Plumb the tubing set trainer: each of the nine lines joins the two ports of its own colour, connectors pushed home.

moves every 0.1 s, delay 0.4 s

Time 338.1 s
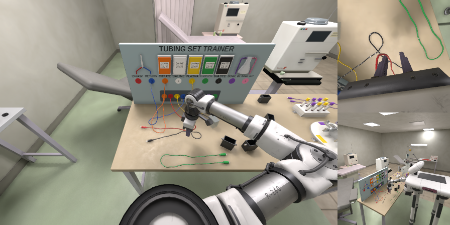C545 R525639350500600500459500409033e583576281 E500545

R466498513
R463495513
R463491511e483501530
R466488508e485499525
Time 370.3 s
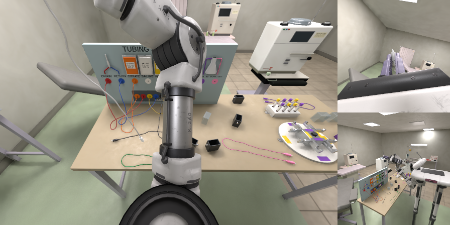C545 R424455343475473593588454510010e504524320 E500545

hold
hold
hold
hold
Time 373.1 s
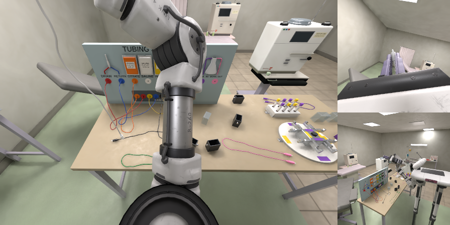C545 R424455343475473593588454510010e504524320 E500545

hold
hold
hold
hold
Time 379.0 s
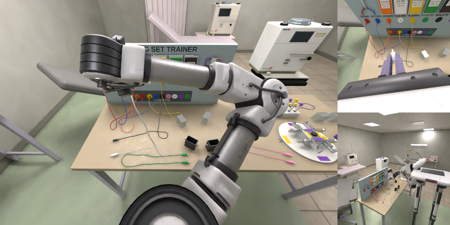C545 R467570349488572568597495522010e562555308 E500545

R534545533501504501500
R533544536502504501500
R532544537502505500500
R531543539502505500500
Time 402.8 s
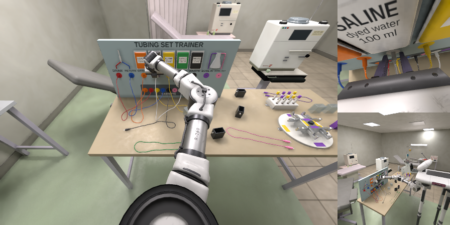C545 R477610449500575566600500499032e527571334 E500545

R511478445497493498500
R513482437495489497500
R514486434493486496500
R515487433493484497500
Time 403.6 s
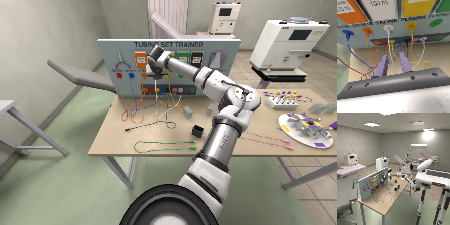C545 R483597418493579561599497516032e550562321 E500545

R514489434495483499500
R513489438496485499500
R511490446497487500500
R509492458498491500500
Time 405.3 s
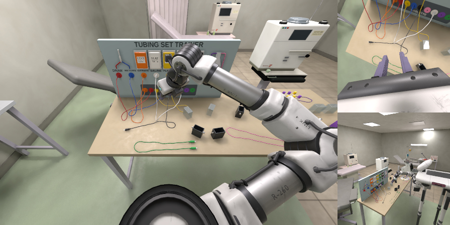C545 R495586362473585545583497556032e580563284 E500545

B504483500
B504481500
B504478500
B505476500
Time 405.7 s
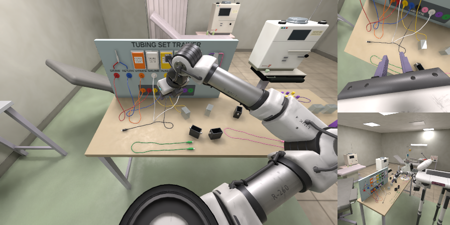C545 R495586362473585545583497556032e579563284 E500545

B506474500
B506472500
B506470500
B507468500
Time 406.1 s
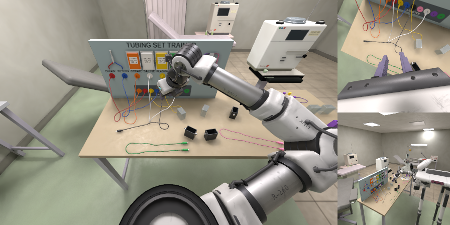C545 R495586362473585545583497556032e578563284 E500545

B508466500
B508464500
B508462500
B508461500
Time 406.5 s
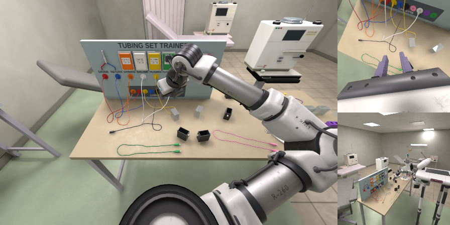C545 R495586362473585545583497556032e578563284 E500545

B509459500
B509458500
B509457500
B509456500
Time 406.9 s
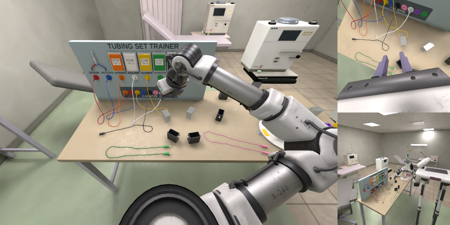C545 R495586362473585545583497556032e580563284 E500545

B510454500
B510453501
B511452501
B511452500
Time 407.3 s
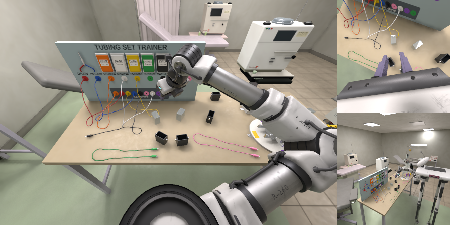C545 R495586362473585545583497556032e577563284 E500545

R500500500 B511451500
B510451500
B510450500
B511450500
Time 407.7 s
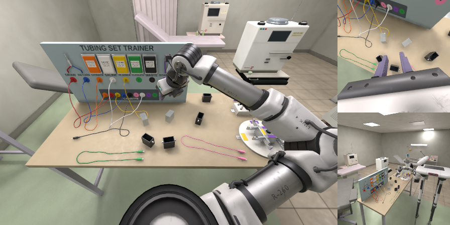C545 R495586362473585545583497556032e577563283 E500545

B511450500
B511450500
B510450500
B511450500
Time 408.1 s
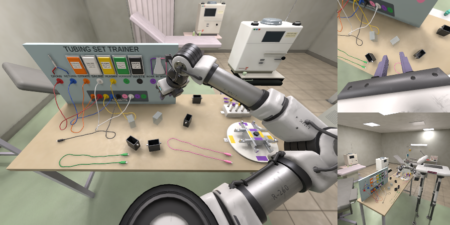C545 R495586362473585545583497556032e577563284 E500545

B511451500
B511452500
B510452500
B510453500
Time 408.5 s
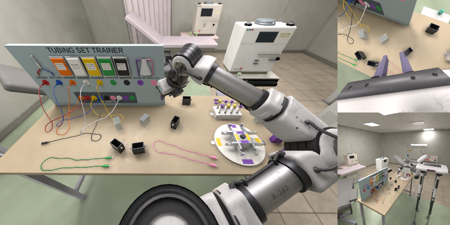C545 R495586362473585545583497556032e580563284 E500545

B510454500
B510455500
B509456500
B509457500
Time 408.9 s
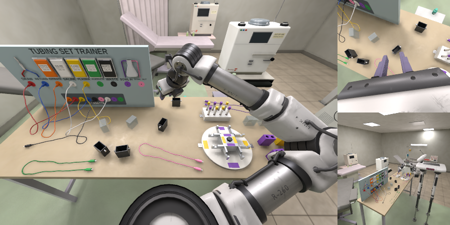C545 R495586362473585545583497556032e577563284 E500545

B509458500
B509460500
B508461500
B508463500
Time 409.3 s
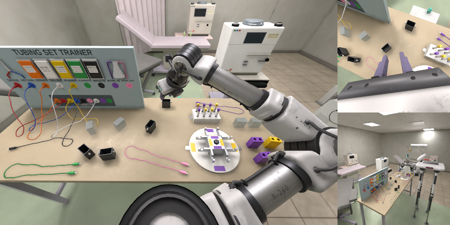C545 R495586362473585545583497556032e580563284 E500545

B508465501
B507467500
B506469500
B506471500
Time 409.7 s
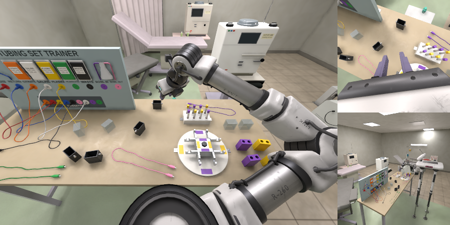C545 R495586362473585545583497556032e578563284 E500545

B506473500
B506475500
B505477500
B504479500
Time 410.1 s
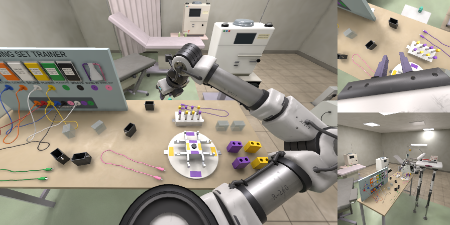C545 R495586362473585545583497556032e578563284 E500545

B504481500
B504484500
B503487500
B502489500
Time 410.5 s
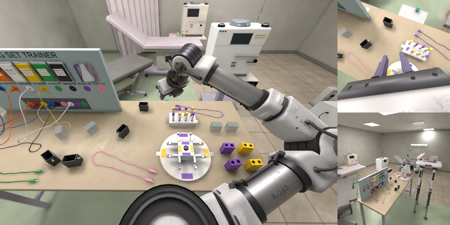C545 R495586362473585545583497556032e580563284 E500545

B502491500
B501494500
B501497500
hold
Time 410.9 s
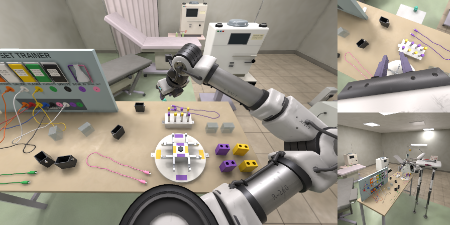C545 R495586362473585545583497556032e579563284 E500545

hold
hold
hold
R504504513500499500500
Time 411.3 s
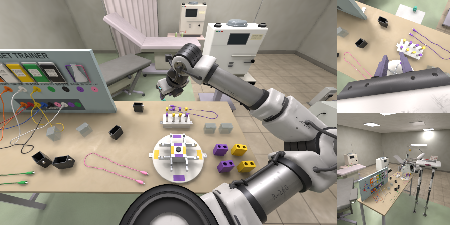C545 R495586362473585545583497556032e580563284 E500545

R509509529499496500500
R514514544498492501500
R516517552498488501500
R517518557499485501500
R517518558500484501500
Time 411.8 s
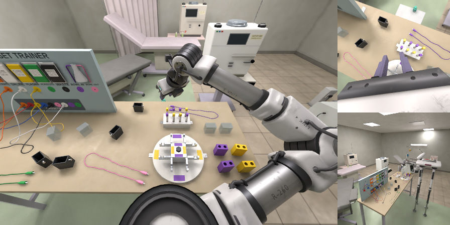C545 R495586363472585545582497557032e579564285 E500545

R517519558501484502500
R518521558501484502500
R517526556501484502500
R515532552502484502500
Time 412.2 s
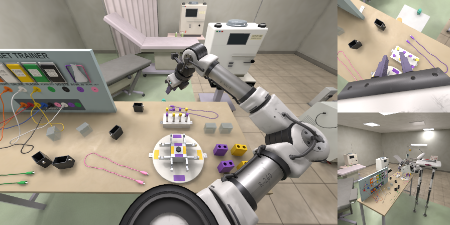C545 R502594386464586536571500571032e574573298 E500545

R513541544502485503500
R511549537502485503500
R508556526503485504500
R504560517503485504500
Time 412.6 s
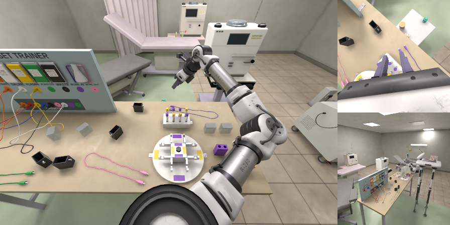C545 R508602406456585528555501583032e566578308 E500545

R502557509503489503500
R500550504502493502500
R500539501
R500528500
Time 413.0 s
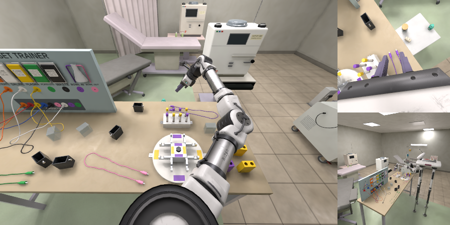C545 R513621420446582519536501593032e554587320 E500545

R501514500
R501505500
hold
hold
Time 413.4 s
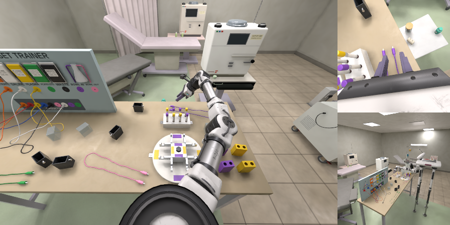C545 R513644422441580515525500597032e547597323 E500545

hold
R492507501
R484515502500499500500
R480524502
R482526502
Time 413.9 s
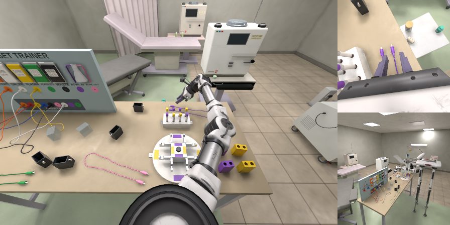C545 R513646422442580515525500597032e547598323 E500545

R489524501
R495518501
hold
R500504500
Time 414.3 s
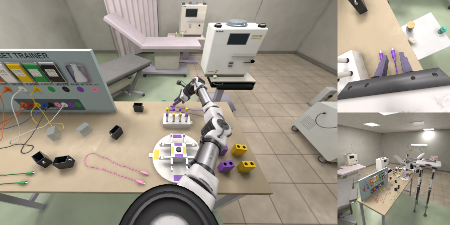C545 R508653423442580514524500597032e544600324 E500545

hold
hold
hold
hold
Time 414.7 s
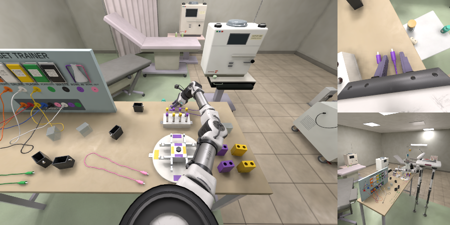C545 R505659423442580514524500597032e542604325 E500545

R500501500
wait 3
R500502500
hold
hold
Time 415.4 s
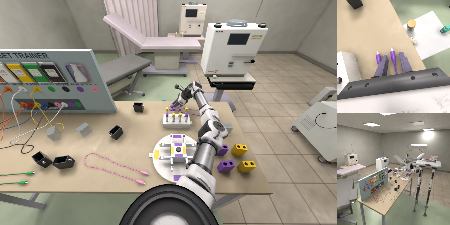C545 R505659423441580515524500597032e542604325 E500545

hold
hold
R500502500500500500468
R500501500
hold
R500501501
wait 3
R500485500
